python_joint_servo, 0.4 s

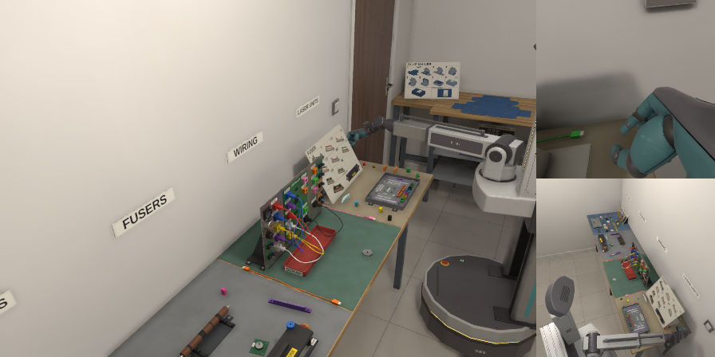R joints 25 89 172 36 -45 11, 816 -226 951, 40 54 -74, 80 -59 0, 5, tips 15 30 121, 15 64 122, 6 36 87, -9 31 78, -18 32 70. Torso joints 601. Base. Camera 423 2014 1964, 33 -82 -47, -94 -35 -6
arm.servo_j([0.440, 1.551, 0.172, 0.620, -0.784, 0.184])
arm.gripper.move(0.005)
arm.move_thumb(0.015, 0.030, 0.121)
arm.move_index(0.015, 0.064, 0.122)
arm.move_middle(0.006, 0.036, 0.087)
arm.move_ring(-0.009, 0.031, 0.078)
arm.move_little(-0.018, 0.032, 0.070)
torso.move(0.601)
base.move(0.000, 0.000, 0.000)

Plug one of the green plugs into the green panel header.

arm.servo_j([0.416, 1.509, 0.229, 0.662, -0.773, 0.111])
arm.gripper.move(0.007)
arm.move_thumb(0.015, 0.029, 0.122)
arm.move_index(0.015, 0.066, 0.123)
arm.move_middle(0.006, 0.036, 0.086)
arm.move_little(-0.018, 0.033, 0.071)
